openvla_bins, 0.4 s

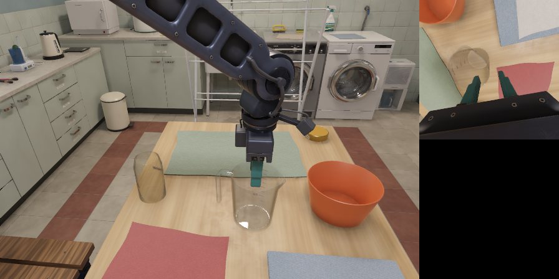R 98 72 594, 3 83 56, -11 56 -82, 40. Camera 560, -3 -86 -50

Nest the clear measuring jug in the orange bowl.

129 132 129 128 128 128 94
